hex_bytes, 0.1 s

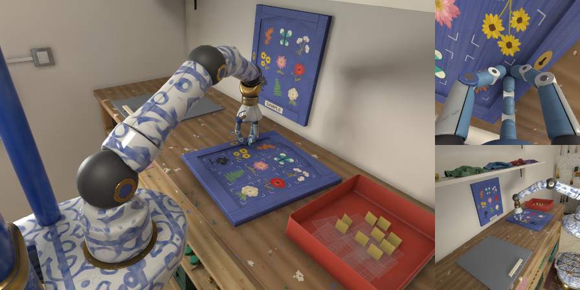R 137 554 918, 5 99 -10, -49 11 87, 9, tips 0 -12 146, 10 8 148, -10 8 147. Base. Camera 593, 2 53 85, 100 -3 0

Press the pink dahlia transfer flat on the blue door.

8017EA7C2800800800F118008008007FA7E57EF8027E97FA800800800
